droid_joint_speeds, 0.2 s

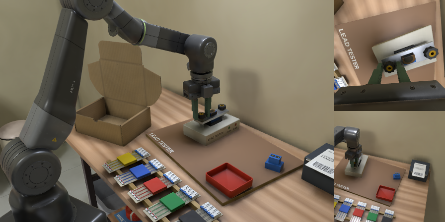R joints 18 37 74 0 69 -74, 549 -229 98, 0 0 -100, 83 -56 0, 33. Torso joints 343. Camera -302 -662 573, 75 50 -43, 54 -84 -5

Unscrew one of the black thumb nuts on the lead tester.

[0.00, 0.00, -0.01, 0.00, 0.00, 2.12, 0.70, 0.000]
